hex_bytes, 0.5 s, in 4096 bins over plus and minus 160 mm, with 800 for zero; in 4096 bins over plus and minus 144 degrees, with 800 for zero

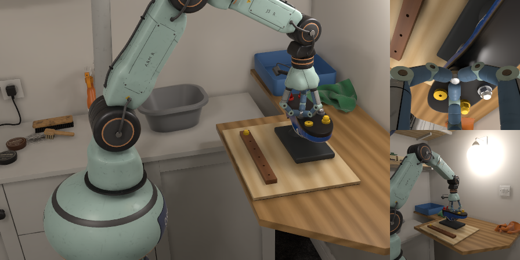R 257 643 1282, 1 100 0, 98 -1 22, 11, tips 0 -13 132, 12 6 132, -12 6 132. Base. Camera 1690, -3 46 89, 100 7 0

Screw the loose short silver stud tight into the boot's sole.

7FE7FC8027FF7FDADDFFF800800800800800800800800800800800800
